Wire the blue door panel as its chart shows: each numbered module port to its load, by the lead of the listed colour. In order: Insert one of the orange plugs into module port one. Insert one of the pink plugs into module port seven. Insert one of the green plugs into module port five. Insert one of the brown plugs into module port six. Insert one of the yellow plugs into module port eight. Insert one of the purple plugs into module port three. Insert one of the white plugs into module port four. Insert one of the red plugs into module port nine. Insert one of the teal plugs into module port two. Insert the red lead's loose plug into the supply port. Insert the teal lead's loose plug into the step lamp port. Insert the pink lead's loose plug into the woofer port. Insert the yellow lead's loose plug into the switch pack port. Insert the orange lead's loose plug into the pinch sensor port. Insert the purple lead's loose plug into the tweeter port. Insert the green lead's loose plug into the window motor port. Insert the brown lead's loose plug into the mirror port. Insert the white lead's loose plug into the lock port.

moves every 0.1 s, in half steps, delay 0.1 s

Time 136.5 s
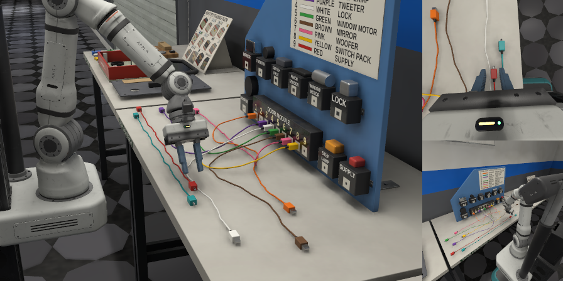C520 R488648569517586452406501467030e407538609

hold
hold
hold
hold
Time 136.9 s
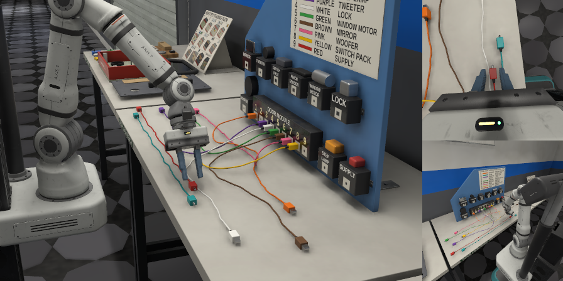C520 R487651569516586451405501470030e410539608

R499510498501498502500
R498522499
R498526501
R501522502
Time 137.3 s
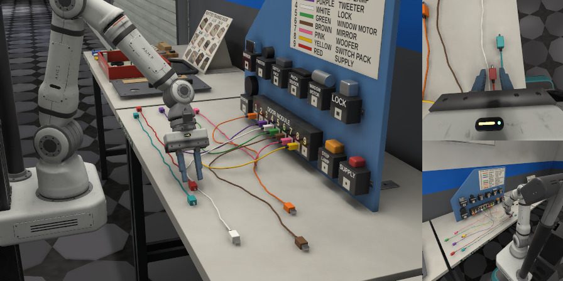C520 R487654569515586451405500470030e413539608

R500512500
hold
R500500500
hold
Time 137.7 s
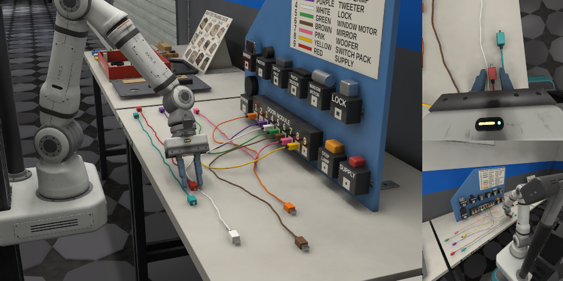C520 R487657569515586451405500469030e414539608

R500500500500498500470
hold
hold
hold
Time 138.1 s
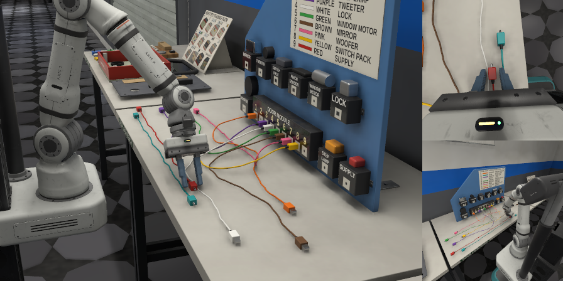C520 R487657569516586451405500469025e414539608

hold
hold
hold
hold
R502480499500494500500
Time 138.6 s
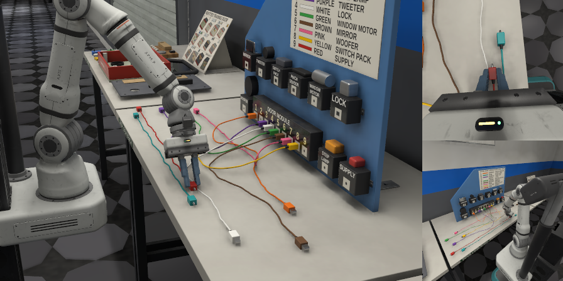C520 R487657569516586451405500469017e414539608

R504460501500486500500
R507440502499476498500
R516430506500470500500
R527430509500466500500
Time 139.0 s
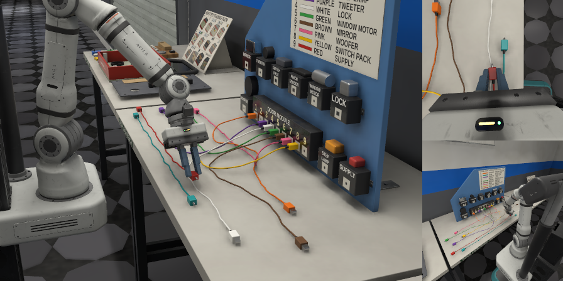C520 R489647569523586454410500456017e406538609

R538440513498464501500
R550454516498462501500
R558468518500462500500
R565480520502462499500
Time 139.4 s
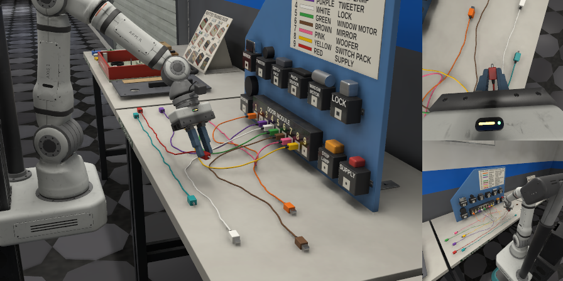C520 R498635573534586461425499434017e399537610

R570484523499462498500
R573486524499462498500
R573486524500462500500
R573486524500462500500
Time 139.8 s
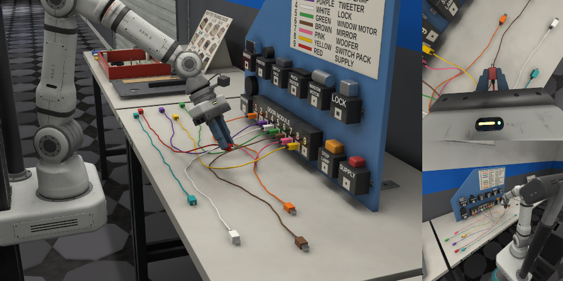C520 R513632578543586472446500416017e405538609

R571486525499462498500
R571486525501464498500
R571488525502464499500
R569490525500462500500
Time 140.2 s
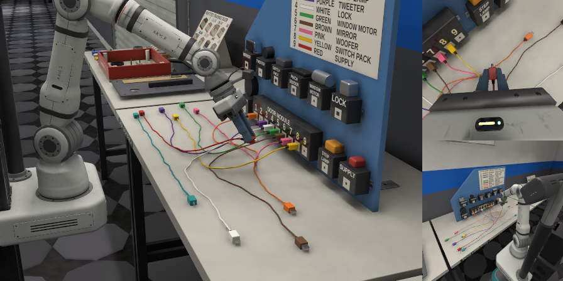C520 R530629584550586487474500403017e417540607

R567492526499462498500
R562500523499464498500
R557512520500466500500
R551526520500466500500
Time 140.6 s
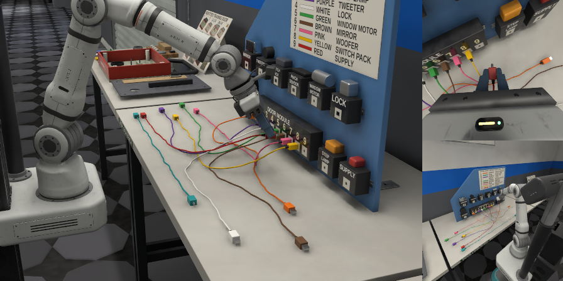C520 R544629589551586500501500400017e428544605

R546536517500468500500
R541546516499470498500
R535552514499472498500
R526546512500478500500
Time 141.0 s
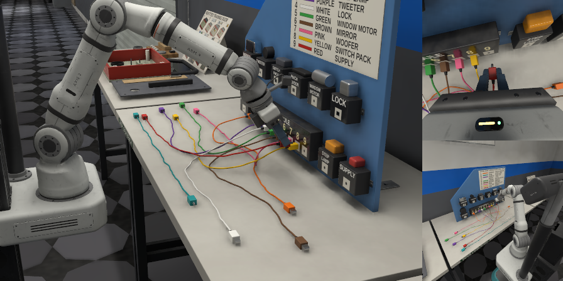C520 R552637592550586511521500402017e437548603

R519534508500484500500
R509518504
hold
hold
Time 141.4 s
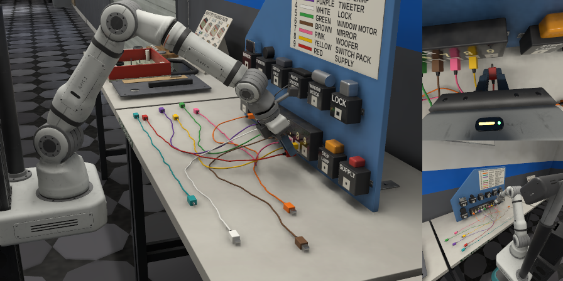C520 R555644594549586516530500405017e444553601

hold
hold
R511498503
R524498506
R527500507
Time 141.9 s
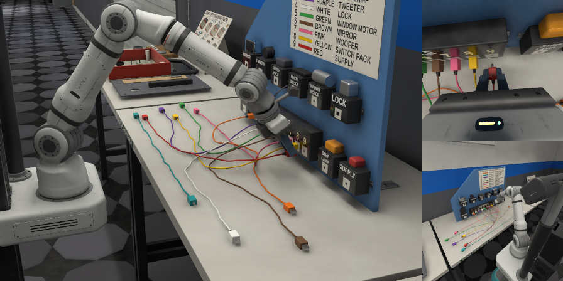C520 R556643594549586515530500405017e445553601

R522500507
R518496506
R516500506
R518500506
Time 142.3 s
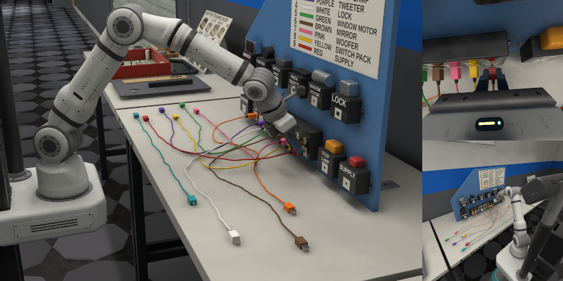C520 R560643595549586515530500405017e448555601

R518500506
R518500506
R514500505
R509500504
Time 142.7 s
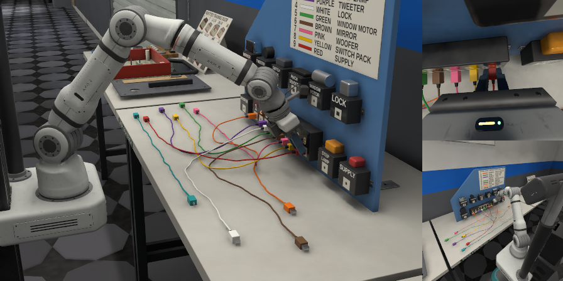C520 R562643596548586515530500405017e450556601

R504500501
R500500500
R498500499
hold
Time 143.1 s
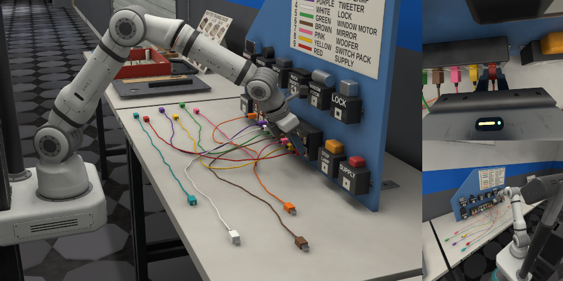C520 R562643596549586515530500405017e449556601

hold
R498500499500500500513
hold
hold
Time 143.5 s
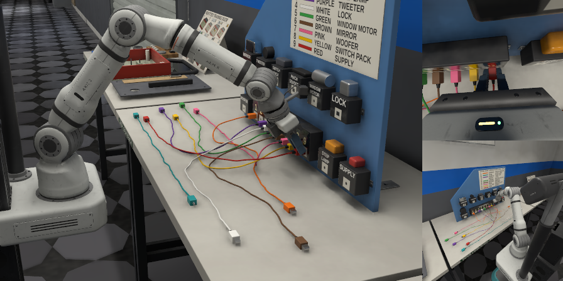C520 R562643596549586516530500405017e449556601

R498498501
R496490499500504500500
R488472495500510500500
R477454490500518500500
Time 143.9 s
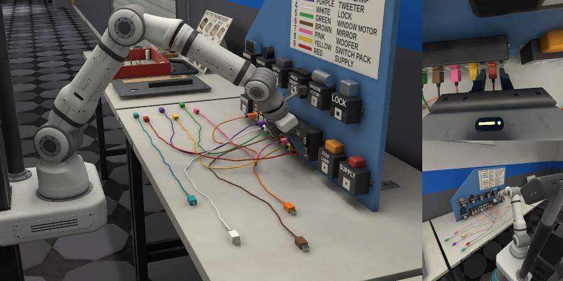C520 R561643595549586515529500404030e448555601

R464440482500526500500
R455440477500532500500
R446452469500536500500
R441470464500536500500
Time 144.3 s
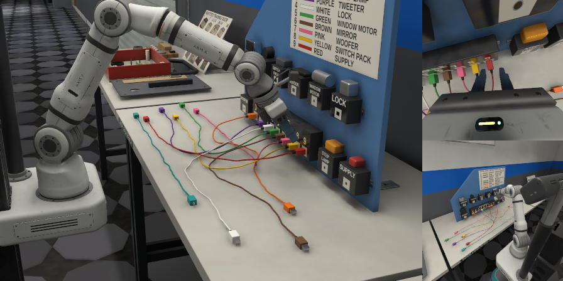C520 R553630591552585504508500400030e435547604

R436486459501536502500
R433500456501536502500
R432508452500538500500
R430512452500538500500
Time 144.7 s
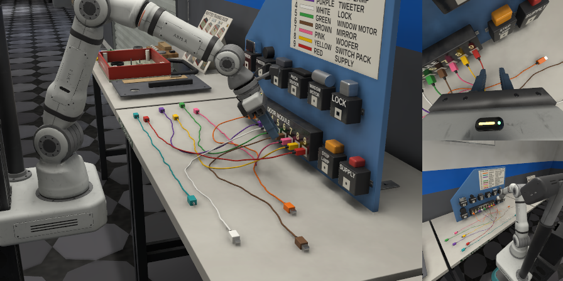C520 R539628582551586491481501402030e423542605

R430512452499536502500
R430514452499536502500
R430514452500538500500
R428514453500538500500
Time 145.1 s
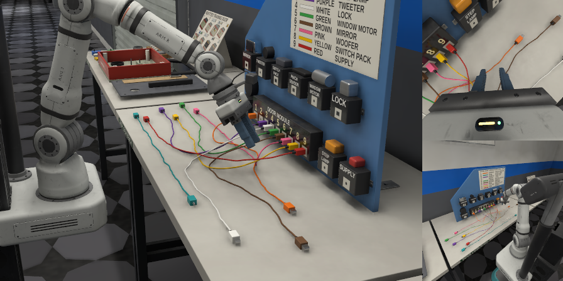C520 R524631571546586477455500411030e414540605

R428512453501538502500
R428514453501538502500
R428512453500538500500
R428512455500536500500
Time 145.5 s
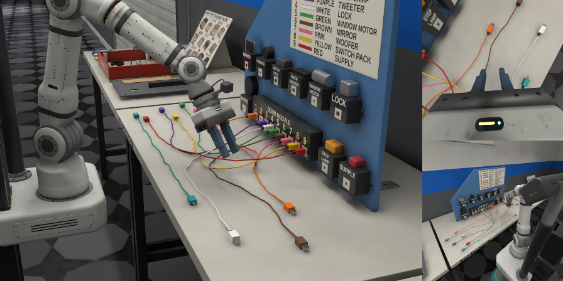C520 R508634561538586465432500427030e407538606

R428514455500536500500
R433520458499536502500
R441528464499536502500
R456540472500534500500
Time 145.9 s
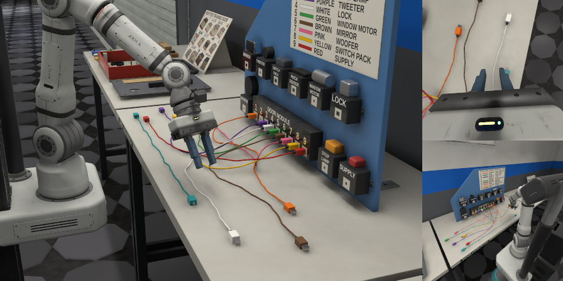C520 R494637552527586456415500447030e404538606

R470554481500530500500
R482556488501526502500
R493548496501520502500
R496532499500512500500
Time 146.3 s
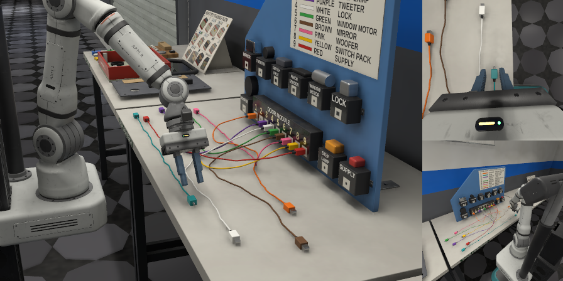C520 R488648548517586452406500466030e412539603

R498514501
hold
hold
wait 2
R500514500
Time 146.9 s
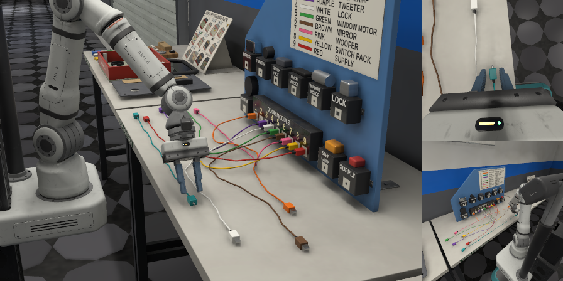C520 R487651548516586451405500470030e413540603

R500526500500498500500
R500530500
R500524500
R500516500
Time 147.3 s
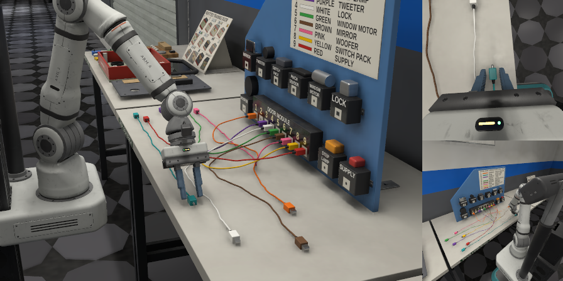C520 R487656548516586451405500469030e416540601

hold
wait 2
R500500500500500500470
hold
hold
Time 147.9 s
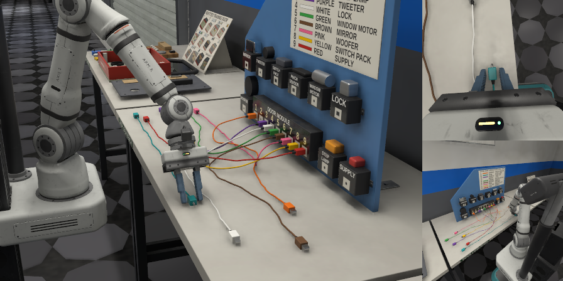C520 R487658548516586451405500469030e417541601

hold
hold
hold
R501496502
